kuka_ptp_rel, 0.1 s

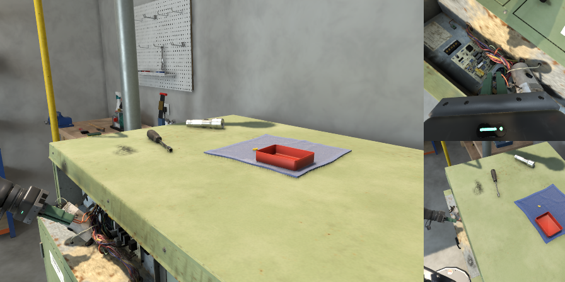R joints -126 37 106 -61 70 90, -5 456 1025, 76 35 -54, -65 38 -66, 8. Torso joints 480. Camera 470 -278 1437, -11 96 -25, 99 11 -1

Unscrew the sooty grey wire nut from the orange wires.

PTP_REL {A1 0.16, A2 -0.74, A3 1.38, A4 -1.48, A5 -1.67, A6 -10.67}
GRIP(0.4)
